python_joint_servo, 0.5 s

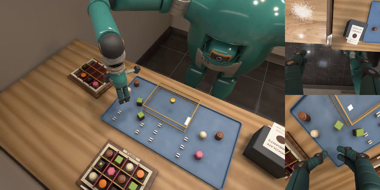R joints 105 77 -70 103 96 -89 -6, 522 -262 80, 0 0 -100, 56 83 0, 23, tips 0 -21 145, 12 19 147, -12 20 147. L joints 115 119 -54 110 -61 115 -62, 341 440 295, 0 0 -100, 0 -100 0, 126, tips 0 75 145, 12 -74 147, -12 -74 147. Torso joints 365. Base. Camera 816 25 614, -51 -32 -80, -52 85 -1
right.servo_j([1.838, 1.347, -1.228, 1.795, 1.679, -1.553, -0.103])
right.gripper.move(0.023)
right.move_thumb(0.000, -0.021, 0.145)
right.move_index(0.012, 0.019, 0.147)
right.move_middle(-0.012, 0.020, 0.147)
left.servo_j([2.001, 2.070, -0.934, 1.920, -1.060, 2.012, -1.078])
left.gripper.move(0.126)
left.move_thumb(0.000, 0.075, 0.145)
left.move_index(0.012, -0.074, 0.147)
left.move_middle(-0.012, -0.074, 0.147)
torso.move(0.365)
base.move(0.000, 0.000, 0.000)

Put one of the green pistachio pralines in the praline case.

right.servo_j([1.880, 1.093, -1.266, 1.725, 1.618, -1.551, -0.049])
right.move_thumb(0.000, -0.020, 0.145)
right.move_middle(-0.012, 0.019, 0.147)
left.servo_j([1.999, 2.072, -0.938, 1.924, -1.060, 2.006, -1.079])
torso.move(0.367)
